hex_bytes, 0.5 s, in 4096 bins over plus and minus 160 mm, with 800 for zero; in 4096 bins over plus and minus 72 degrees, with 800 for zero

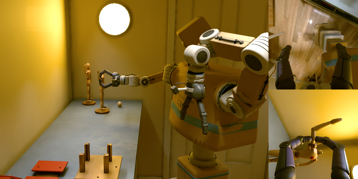R -229 410 1953, -98 -3 19, 5 -99 12, 7, tips 0 -12 130, 0 11 131. L 207 366 1004, 0 100 0, -35 0 94, 126, tips 0 75 146, 0 -74 147. Base. Camera 660, 0 24 97, 100 -1 0

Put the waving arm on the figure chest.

7FC7FD802800800800BF98007658038008A18078008047FF800800800000800800800800800800800800800
